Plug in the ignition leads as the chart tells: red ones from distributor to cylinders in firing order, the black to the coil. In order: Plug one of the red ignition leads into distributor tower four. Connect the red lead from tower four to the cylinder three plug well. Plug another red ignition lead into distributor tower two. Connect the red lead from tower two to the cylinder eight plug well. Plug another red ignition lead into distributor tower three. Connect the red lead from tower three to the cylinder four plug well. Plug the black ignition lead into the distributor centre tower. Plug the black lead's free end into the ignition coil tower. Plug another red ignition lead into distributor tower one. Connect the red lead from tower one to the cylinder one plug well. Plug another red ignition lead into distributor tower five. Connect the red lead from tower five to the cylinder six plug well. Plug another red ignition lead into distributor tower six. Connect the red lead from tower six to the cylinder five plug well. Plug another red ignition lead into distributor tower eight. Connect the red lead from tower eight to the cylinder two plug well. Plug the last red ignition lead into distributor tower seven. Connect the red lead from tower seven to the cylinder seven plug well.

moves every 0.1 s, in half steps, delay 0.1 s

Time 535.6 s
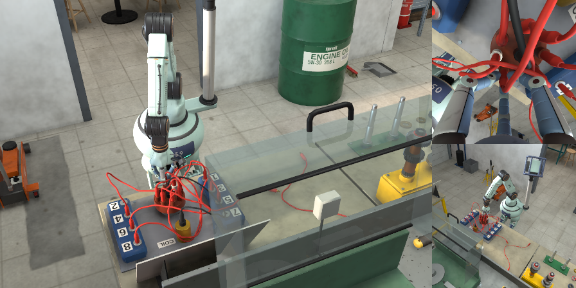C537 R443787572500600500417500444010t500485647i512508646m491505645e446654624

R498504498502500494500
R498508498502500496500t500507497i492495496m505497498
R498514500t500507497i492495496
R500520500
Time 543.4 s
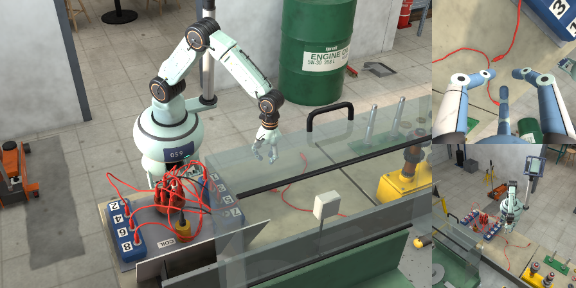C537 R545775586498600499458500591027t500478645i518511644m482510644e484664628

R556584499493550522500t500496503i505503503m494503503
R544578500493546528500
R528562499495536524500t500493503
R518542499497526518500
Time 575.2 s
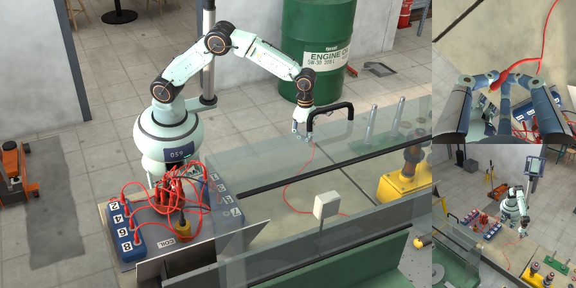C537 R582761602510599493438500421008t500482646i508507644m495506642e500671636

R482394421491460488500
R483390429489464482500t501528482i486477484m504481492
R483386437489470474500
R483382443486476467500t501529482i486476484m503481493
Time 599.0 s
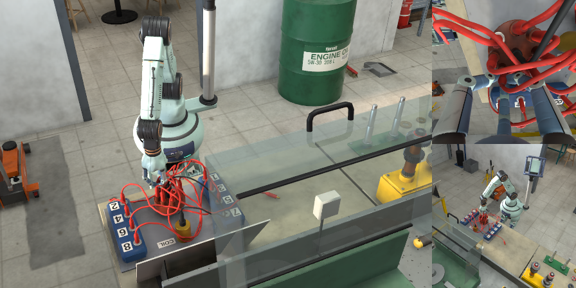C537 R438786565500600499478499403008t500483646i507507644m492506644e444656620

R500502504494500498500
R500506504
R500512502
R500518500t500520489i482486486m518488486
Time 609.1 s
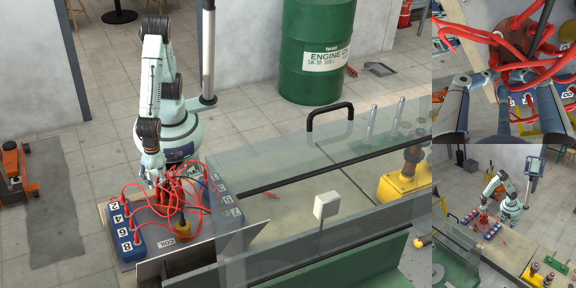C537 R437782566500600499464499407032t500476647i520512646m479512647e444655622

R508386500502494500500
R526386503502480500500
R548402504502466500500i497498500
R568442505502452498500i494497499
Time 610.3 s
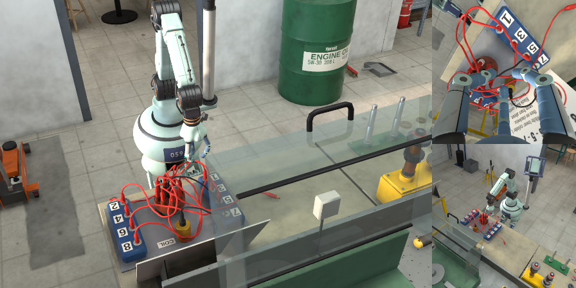C537 R478755569503600502561500420033t500476647i522512647m479512647e452649639

R584506508504440498500
R584506506504440498500
R584506506502438498500
R584506508502440498500
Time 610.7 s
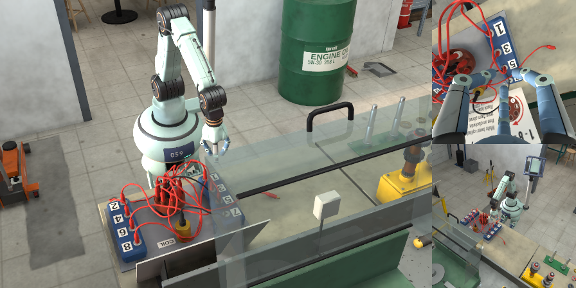C537 R497757571502600506590501457032t500476647i521512647m479512647e458651634

R582508508504440498500
R578516506504440498500
R574526507504440500500
R570538507502440500500
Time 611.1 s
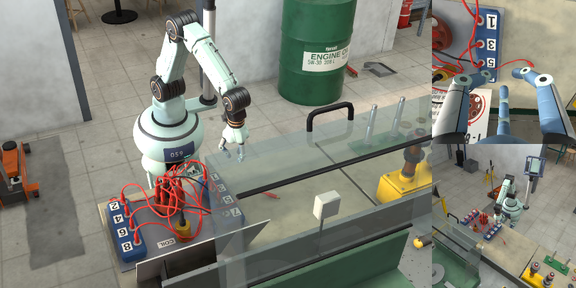C537 R515759573499600508600501502032t500476647i521512647m479512647e466656629

R566546507502440500500
R562552507504440500500
R560558507504440500500
R558560507502438500500
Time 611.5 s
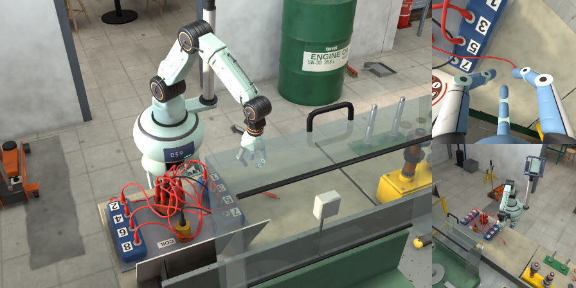C537 R529770574494599510588501547032t500476647i521512647m479512647e478663622

R558560505502438500500
R558560505502440500500
R558560507500442502500
R552554506500444502500
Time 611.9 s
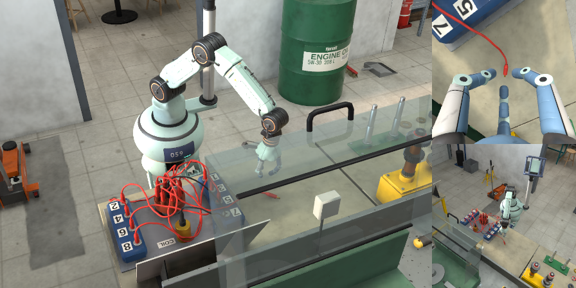C537 R542783575489599507557500582032t500476647i521512647m479512647e490674618

R546548506500450502500
R536538504500462500500
R526526503500474500500
R512512501500486500500
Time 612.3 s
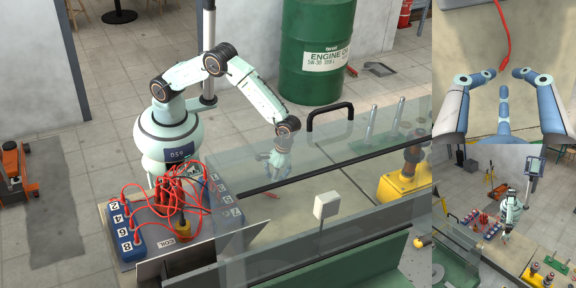C537 R551793576486599504526500596032t500476647i521512647m479512647e499684617

hold
hold
hold
hold
R498516502t500498500i501501500m498501500
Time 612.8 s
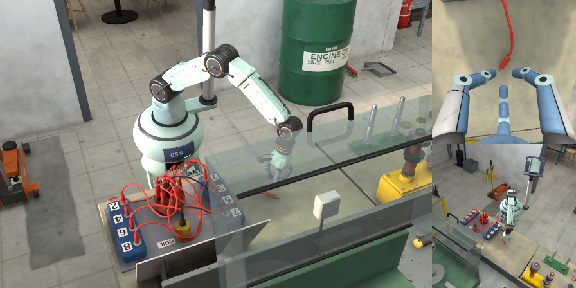C537 R552794577486599503523500597032t500476647i521512647m479512647e501685617

R496534506
R494548508
R492554510500498502500
R492556508
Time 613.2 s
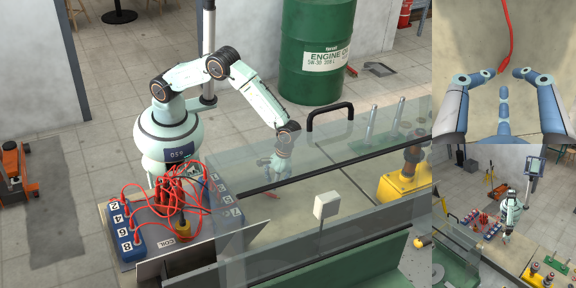C537 R551800578486599503523500597036t500474647i522513647m478513647e502687616

R492554506
R492546504
R494538504
R496528502500498500500
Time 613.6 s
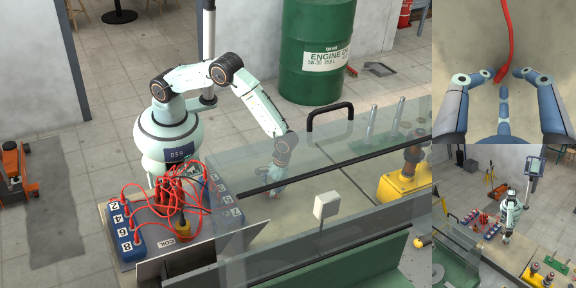C537 R550812579485599503522500598036t500474647i522513647m477513647e505693614

R496520502
R498510500500500500500
hold
hold
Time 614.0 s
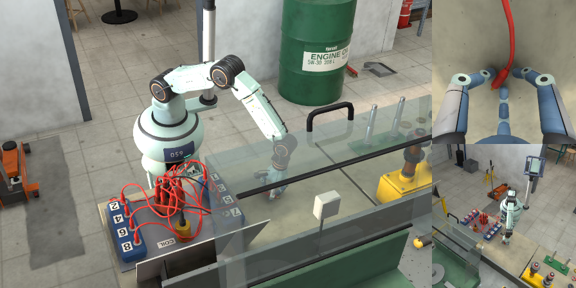C537 R549815580485599503521500598035t500474647i522513647m479512645e506695613

Rm498502502
Rt500506499i495497499m501500502
R498498500m501499502
R498492500t500506500i495497500m501499502
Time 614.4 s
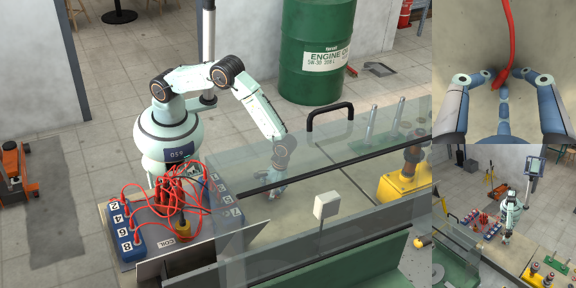C537 R549816580485599503521500598031t500476647i521512647m480511645e506695613

R498492500t500505500i496497500m503498501
Rt500505500i496498500m505497500
Rt500505500i495497500m505497500
Rt500501500i499500500m502499499
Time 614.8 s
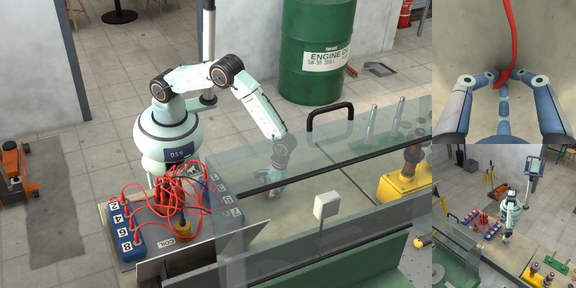C537 R549814580485599503521500598022t500482647i516510647m482510648e505694613

Rt500510495i487492493m514492492
Rt500520488i476486483m525485483
Rt500527483i469481475m531481476
Ri473482478m524483481
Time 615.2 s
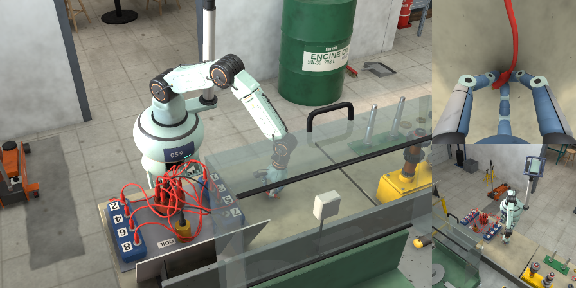C537 R549814580485599503521500598013t500484646i511509645m490509644e505694613

Rt500526484i480482483m516483486
Ri483483485m514483488
Ri484482485m514482488
hold
hold
Ri484481485m513481488
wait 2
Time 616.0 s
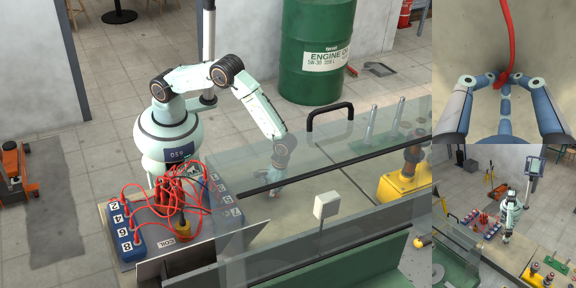C537 R549814580485599503521500598008t500483646i507507643m494508642e505694613

R500476498t500527483i485481486m511481489
R498446496500500502500
R490416492500498504500
R483398487502496506500t500528482i487481486m510481489
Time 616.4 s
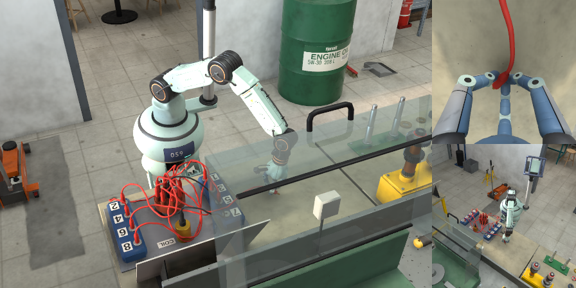C537 R548806579484599503521500598008t500483646i506506643m493507642e504691614

R477390481502496508500
R473392477502494510500i488480486m509481490
R464398468503490514500
R452410458503486520500i488480487m508481491
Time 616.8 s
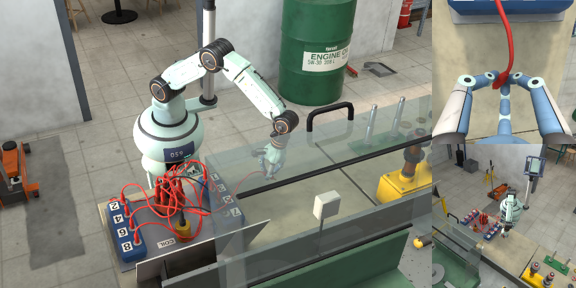C537 R543782574478597503516500599008t500482646i507506643m493507642e497680618

R437438445503480530500
R427462433502474536500t500529481i489480487m507481491
R423490430500470540500
R421508430498470542500i490480488m506481492
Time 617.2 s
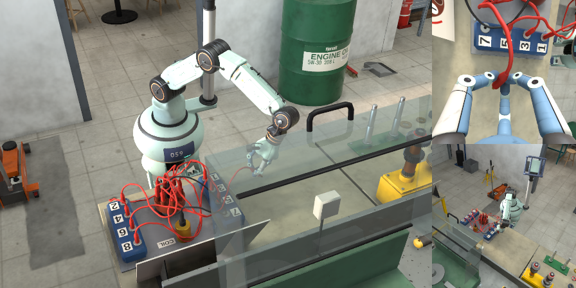C537 R528770562457590500500500600008t500482646i507506643m493506642e494679615

R427518433496472544500
R435520441492474544500i491480488m504480492
R452522454490478545500
R464526466488482549500
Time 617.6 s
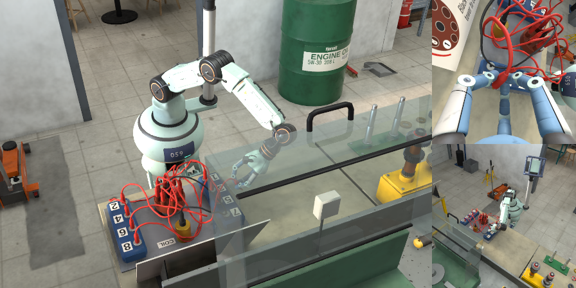C537 R512772548432572486480500598008t500482646i507505643m493506642e496687609

R479530477486486549500t500530480i492480488m504481493
R489534486486490547500
R488552493488494541500
R482566493491496532500
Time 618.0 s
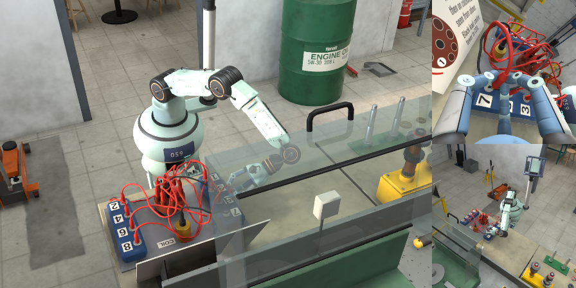C537 R506778543413543474472500596008t500481646i507505643m493506643e504702606

R473550489495498518500
R467528490496498508500
R476510493
R492504498t500531479i492480489
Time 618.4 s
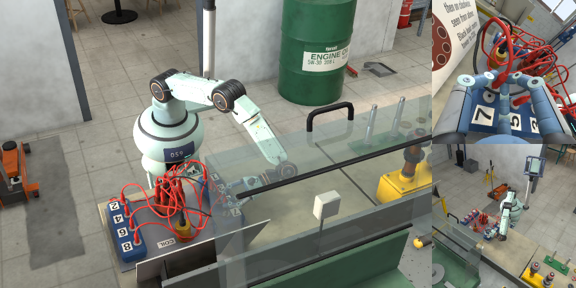C537 R500787541409530471470500595008t500481646i507505643m493506643e506714603

Rt500527485i479487482m522486482
hold
hold
hold
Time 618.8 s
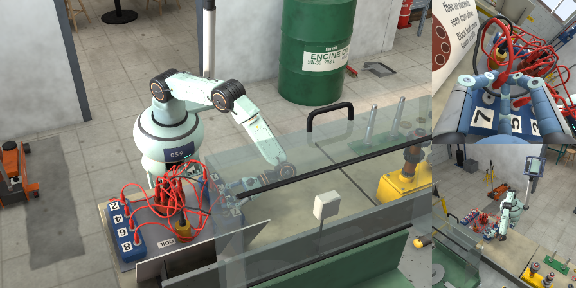C537 R500787540409531471470500595008t500482646i506506642m494507642e506714603

R502492502t500523487i483487486m516487487
R504484504t500521490i486489489m513488490
R508480506t500519491i488490491m511490492
R512482505t500518492i489491492m510490493
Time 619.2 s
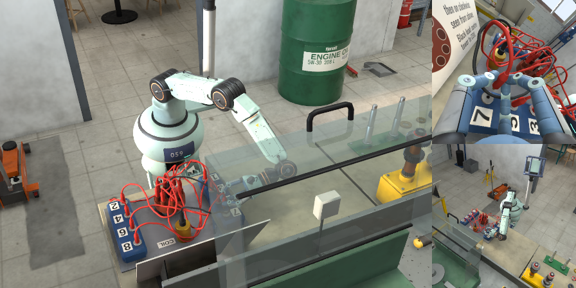C537 R501785541409531471470500595008t500482646i506506643m494507642e506712603

R516488507t500517492i490491493m509491494
R521496511t500516492i491492493m508491494
R525502511m508492494
R522506509t500515493i492492494m507492495
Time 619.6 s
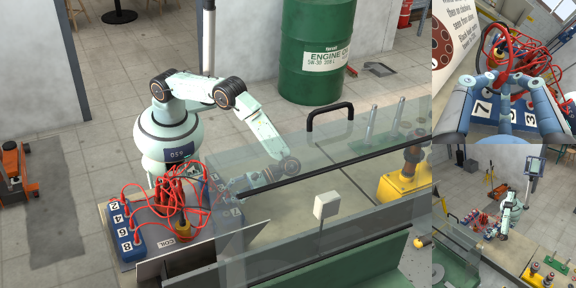C537 R505783543409531471470500595009t500482647i507507643m494508643e507712605

R512514505
R504522502
R500526498
R496526498
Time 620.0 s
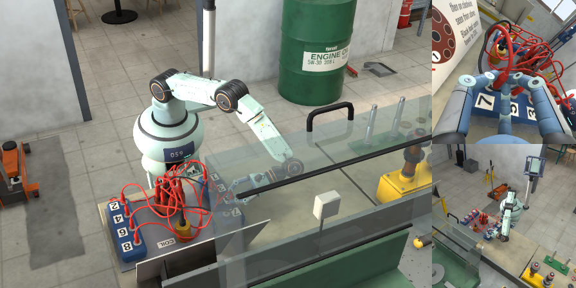C537 R507787544409531471470500595009t500482647i507507643m494508643e509716605

R490522494
R484518493
R482518493
R486516495i493493494m506492495
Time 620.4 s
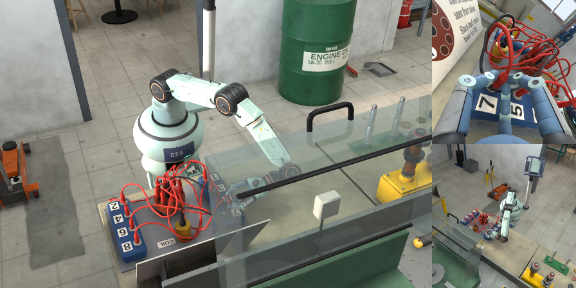C537 R505791543409531471470500595009t500482647i507507643m494508643e509718604

R490514498
R494512500
R496510500
R498510502
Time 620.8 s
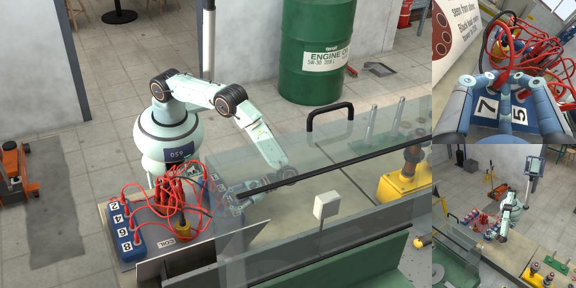C537 R503793542409530471470501595009t500482647i507507643m494508642e508719603

R500510502
hold
R500510502
R498512502i491493495m504493497
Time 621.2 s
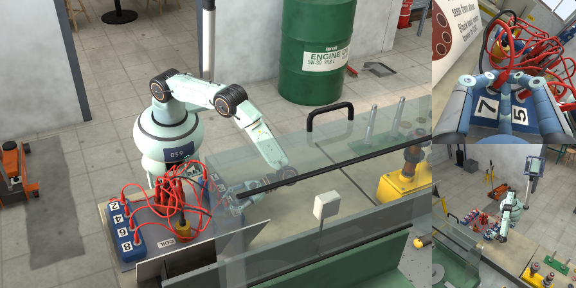C537 R503794542409530471470501595009t500482647i508507643m495507642e508719603

R498514502
R498516502
R498516500m505493496
R498512500i492492495
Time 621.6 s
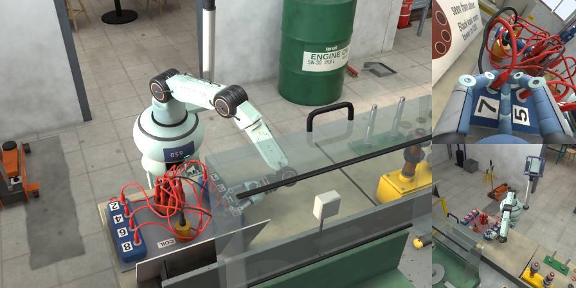C537 R503795542409530471470501595009t500482647i507507643m494507642e508720603

R496508500
R496506500
R496506500
R496506500
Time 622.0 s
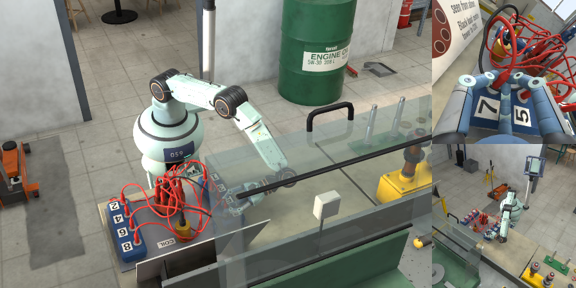C537 R502796542409531471470501595009t500482647i507507643m495507642e508721603

hold
R500506502
hold
hold
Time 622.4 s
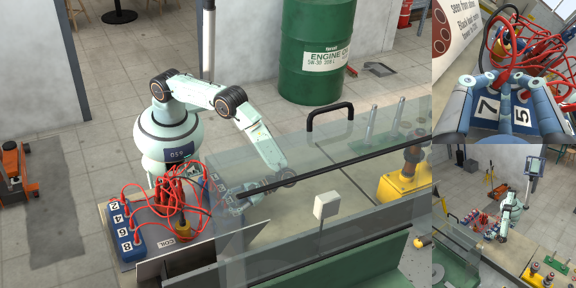C537 R502796542409531471470501595009t500482647i507507644m495507642e508721603

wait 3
R500500502
R500492502
R498482500
R498470500
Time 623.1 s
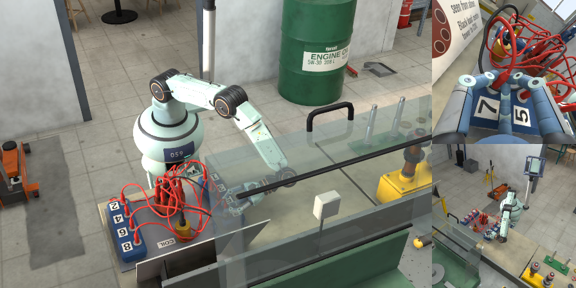C537 R502795542409531471470501595009t500482647i506507643m494507642e508720603

R500462502
R500460502
R500458500
R502458500
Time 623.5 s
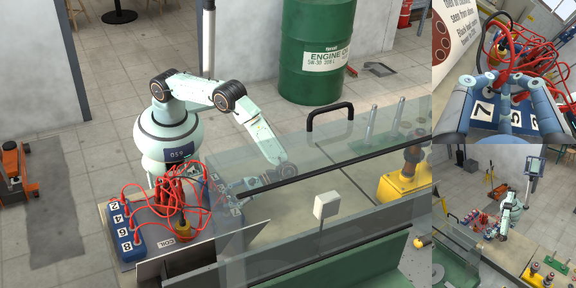C537 R502788542409531471470500595009t500482647i506507643m494508642e507714604

R502460500
R504464502
R504472502
R504480502
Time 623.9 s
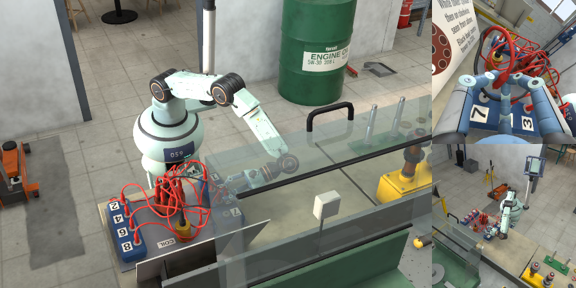C537 R502779542409531471470500595009t500482647i506507643m494508642e506708605

R502488500
hold
hold
hold
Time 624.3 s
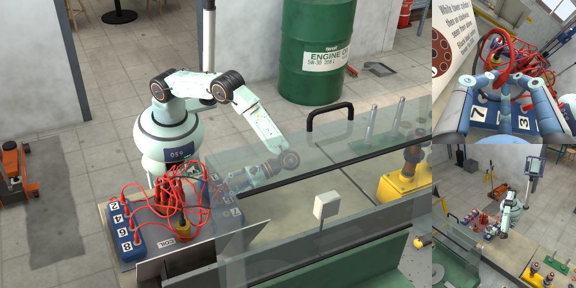C537 R503776543409531471470500595009t500482647i506507643m494508642e505706606

hold
R510500504
R520498507
R533496510
R541498512
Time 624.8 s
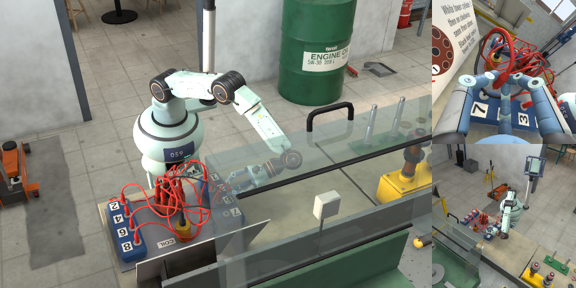C537 R506776544409531471470500595009t500482647i506507643m494508642e506707606

R541506512
R537514510
R524528507
R512540503
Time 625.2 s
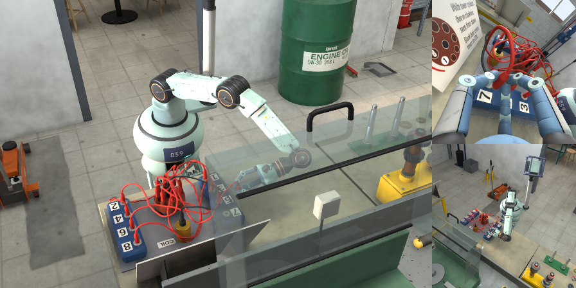C537 R514778546409531471470500595009t500482647i506507643m494508642e511713608

R504546500
R500546498
R490542494
R480534491
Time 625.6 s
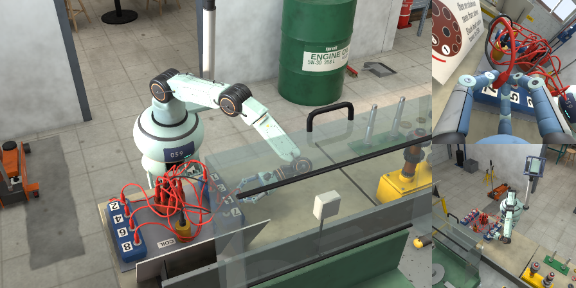C537 R515787546409531471470500595009t500482647i506507643m494508642e513721608

R471520489
R469508489
R474502491
R480502493
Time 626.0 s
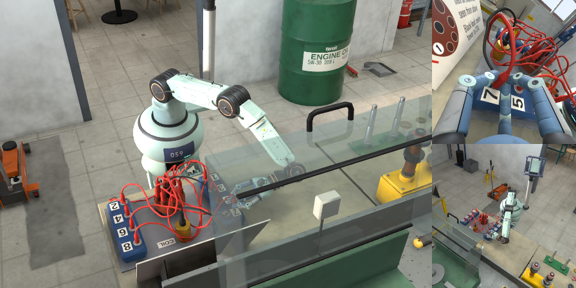C537 R509791544409531471470500595009t500482647i506507643m494508642e511722605

R480502493
R480504493
R484508495
R488510497
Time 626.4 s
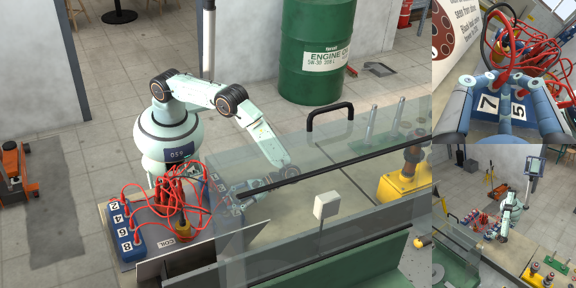C537 R505792542409531471470500595009t500482647i506507643m494508642e509719604

R490510498
R494510500
hold
R500510500
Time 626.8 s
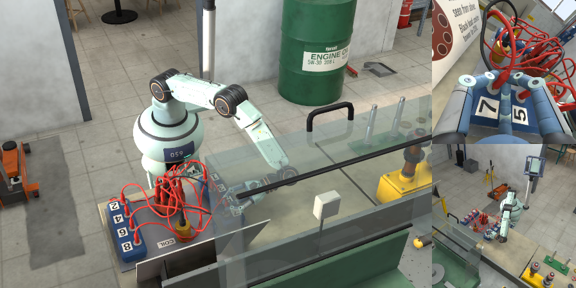C537 R503793542409531471470501595009t500482647i507507644m495508642e508720603

hold
R500510502
R500512502
hold
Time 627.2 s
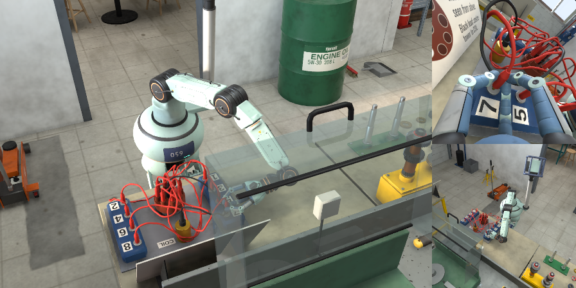C537 R503794542409530471470501595009t500482647i508507644m495508641e508720603

R500514500
R498516500
R498518502
R498518502
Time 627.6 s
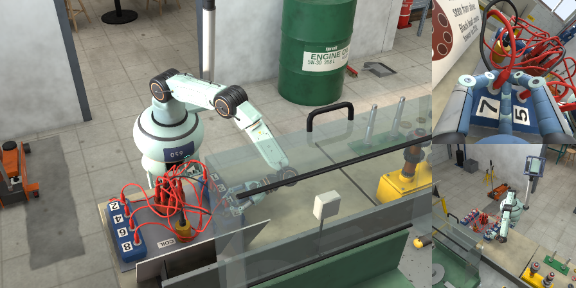C537 R503794542409530471470501595009t500482647i509507644m497507641e508720603

R498516500
R496516500
R496514500
R498514500
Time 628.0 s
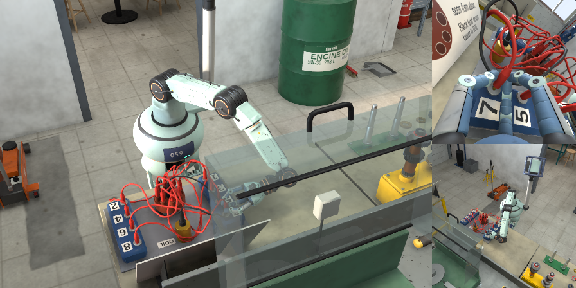C537 R502795542409530471470501595009t500482647i510506645m499507640e508721603

hold
R504512502i488493493m501493499
hold
hold
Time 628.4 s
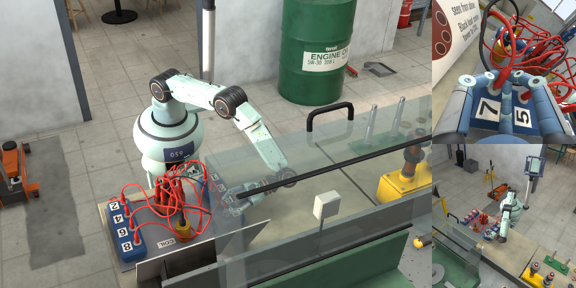C537 R502795541409530471470501595009t500482647i510506645m499507640e508721603

hold
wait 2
R500506502
R500500500
R500498500
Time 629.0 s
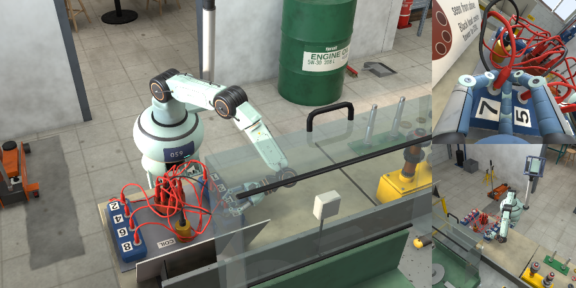C537 R502795541409531471470501595009t500482647i510506645m499507640e508721603

R500496500
R498496500
R496498500
R496502500
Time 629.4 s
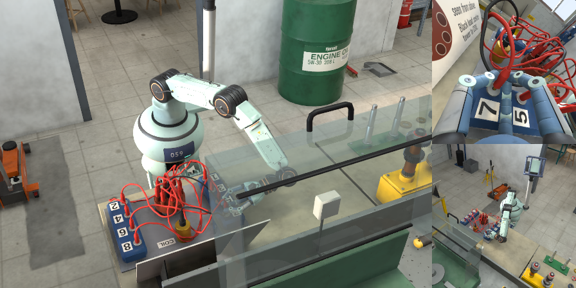C537 R502794541409531471470500595008t500482647i509506644m498507641e508720603

R498506500
R500508500
R502508500
R504506502
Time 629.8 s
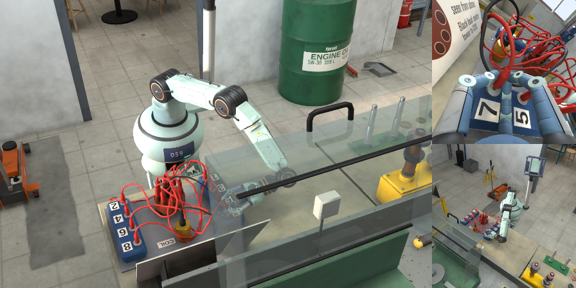C537 R502795541409531471470500595008t500482647i509506644m498507641e508720602

R502506502
hold
hold
R502504500
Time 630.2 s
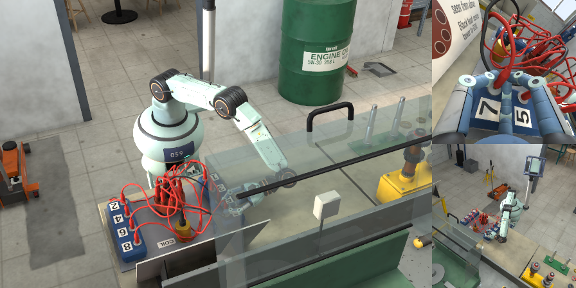C537 R502796541409531471470500595008t500482647i509506644m498507641e508721602

hold
hold
R502506502
R504508502
